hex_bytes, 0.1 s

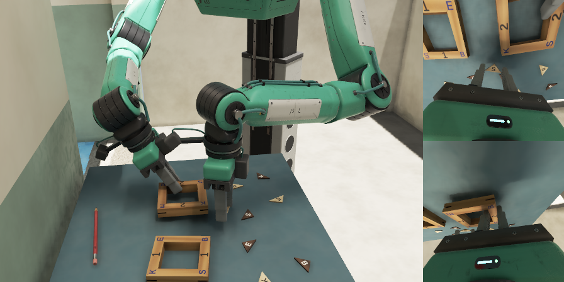R -91 459 745, 49 87 5, -9 -1 100, 17. L 13 450 640, 0 100 0, 25 0 97, 39. Camera 492, -1 43 90, 100 3 0

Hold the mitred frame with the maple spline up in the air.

7DA8007B5800800800FFF7D38937B280680096BB7A
